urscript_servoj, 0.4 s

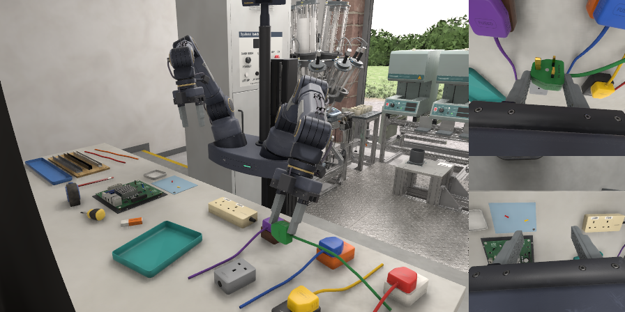R joints -26 38 17 71 -19 80 43, 466 55 239, -1 15 -99, -4 99 15, 73. L joints 32 52 1 37 0 62 -46, 646 550 99, 42 -7 -90, 17 99 0, 49. Torso joints 452. Camera 1241 934 502, -71 -63 -32, -66 75 -3
servoj([-0.4582, 0.6715, 0.2951, 1.2456, -0.3317, 1.3920, 0.7472]) # right
rq_move(86) # right
servoj([0.5657, 0.9012, 0.0205, 0.6434, -0.0019, 1.0856, -0.8058]) # left
rq_move(142) # left
set_torso([0.452])

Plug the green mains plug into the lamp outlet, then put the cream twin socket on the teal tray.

servoj([-0.2835, 0.7157, 0.3918, 1.1772, -0.1751, 1.2779, 0.5250]) # right
rq_move(98) # right
servoj([0.5665, 0.6840, 0.1225, 0.9396, 0.0666, 1.0416, -0.9239]) # left
rq_move(165) # left
